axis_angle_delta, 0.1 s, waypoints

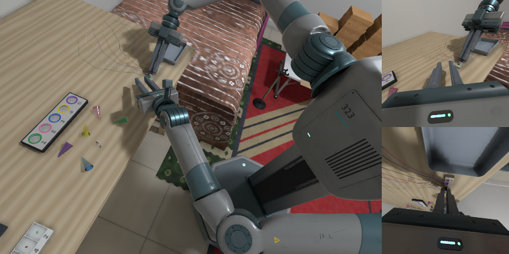R 447 -566 30, 47 53 -70, -75 67 0, 7. L 514 -486 55, 13 -93 -34, -99 -14 0, 24. Camera 656 47 651, -35 -42 -84, -91 35 21

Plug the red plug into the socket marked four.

right position: -0.1 0.0 -0.5; rotation: -0.67 0.74 0.09 0.2; gripper: 0.4
left position: 0.0 0.0 0.0; rotation: -0.39 -0.49 0.78 0.8
